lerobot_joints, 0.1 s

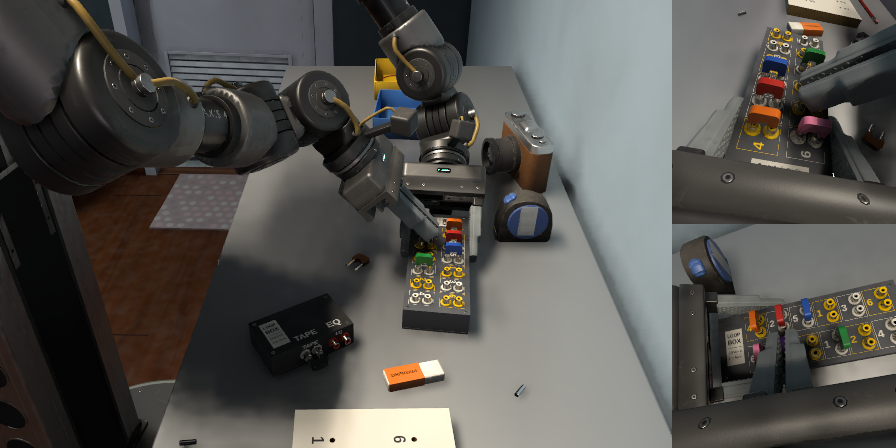R joints 29 -2 -93 67 31 -63 -119, 481 60 62, 68 5 -73, 8 -100 0, 5. L joints 40 13 -94 29 -14 50 -151, 497 71 22, 7 -90 -44, -100 -8 0, 75. Torso joints 946. Camera 538 -611 522, -21 80 -56, 97 24 -3
{"right_j1.pos": 29.2, "right_j2.pos": -1.5, "right_j3.pos": -93.4, "right_j4.pos": 67.2, "right_j5.pos": 31.5, "right_j6.pos": -62.7, "right_j7.pos": -119.0, "right_grip.pos": 5, "left_j1.pos": 40.1, "left_j2.pos": 12.8, "left_j3.pos": -94.3, "left_j4.pos": 29.5, "left_j5.pos": -13.9, "left_j6.pos": 49.6, "left_j7.pos": -151.2, "left_grip.pos": 68, "t1.pos": 945.5}

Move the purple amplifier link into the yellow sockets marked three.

{"right_j1.pos": 28.6, "right_j2.pos": -2.3, "right_j3.pos": -91.8, "right_j4.pos": 64.1, "right_j5.pos": 29.0, "right_j6.pos": -60.6, "right_j7.pos": -118.1, "right_grip.pos": 0, "left_j1.pos": 39.7, "left_j2.pos": 11.1, "left_j3.pos": -94.9, "left_j4.pos": 25.8, "left_j5.pos": -13.3, "left_j6.pos": 50.7, "left_j7.pos": -150.8, "left_grip.pos": 59, "t1.pos": 944.2}
